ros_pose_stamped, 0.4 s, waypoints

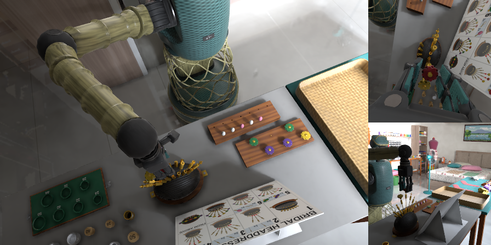R 801 -396 295, 1 3 -100, 100 -1 1, 44. Base. Camera 1040 -317 1001, -44 4 -90, 35 93 -13
pose: {position: {x: 0.8005, y: -0.3957, z: 0.2952}, orientation: {x: -0.709, y: -0.705, z: -0.014, w: 0.009}}
gripper: {position: 0.0436}
base: {forward: 0.0000, left: 0.0000, turn_left: 0.000}

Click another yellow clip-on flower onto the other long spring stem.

pose: {position: {x: 0.8009, y: -0.3824, z: 0.3175}, orientation: {x: -0.709, y: -0.705, z: -0.014, w: 0.009}}
gripper: {position: 0.0477}
